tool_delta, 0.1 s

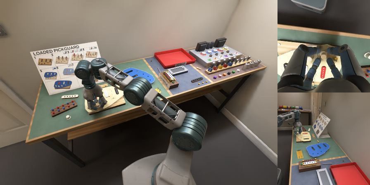R -256 597 462, 0 100 -1, -96 0 29, 34, tips 0 -26 157, 26 0 157, 0 26 157, -27 0 157. Base. Head -13 47. Camera 647, 0 73 69, 100 0 0

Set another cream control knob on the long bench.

R499500499500500500491t500505500i496500500m500496500r504500500 B500500500
